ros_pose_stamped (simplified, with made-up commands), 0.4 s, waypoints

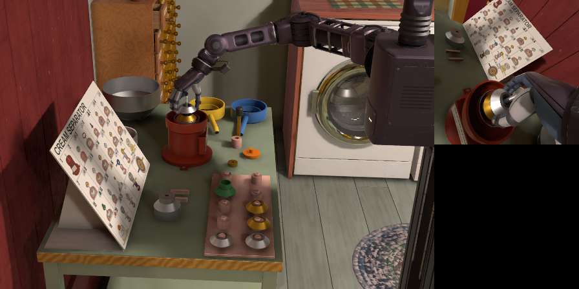R 581 -344 150, 1 1 -100, 86 50 1, 53, tips 12 7 105, 20 72 106, 5 72 105, -8 35 48, -18 35 43. Base. Camera 418 1341 892, 4 -89 -45, -100 -5 2
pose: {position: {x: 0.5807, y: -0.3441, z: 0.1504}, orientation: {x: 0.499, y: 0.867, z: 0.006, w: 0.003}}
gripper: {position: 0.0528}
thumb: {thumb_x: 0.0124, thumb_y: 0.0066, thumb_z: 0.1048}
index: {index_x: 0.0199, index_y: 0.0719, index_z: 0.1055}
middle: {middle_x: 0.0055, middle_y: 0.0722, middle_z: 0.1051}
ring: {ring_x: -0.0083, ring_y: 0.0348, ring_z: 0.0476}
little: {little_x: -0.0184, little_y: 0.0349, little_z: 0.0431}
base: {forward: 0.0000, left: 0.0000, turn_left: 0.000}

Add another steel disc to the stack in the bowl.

pose: {position: {x: 0.5802, y: -0.3441, z: 0.1301}, orientation: {x: 0.499, y: 0.867, z: 0.005, w: 0.004}}
gripper: {position: 0.0383}
thumb: {thumb_x: 0.0131, thumb_y: 0.0146, thumb_z: 0.1048}
index: {index_x: 0.0196, index_y: 0.0679, index_z: 0.1048}
middle: {middle_x: 0.0054, middle_y: 0.0686, middle_z: 0.1044}
ring: {ring_x: -0.0084, ring_y: 0.0344, ring_z: 0.0482}
little: {little_x: -0.0179, little_y: 0.0341, little_z: 0.0438}
base: {forward: -0.0001, left: -0.0002, turn_left: 0.000}
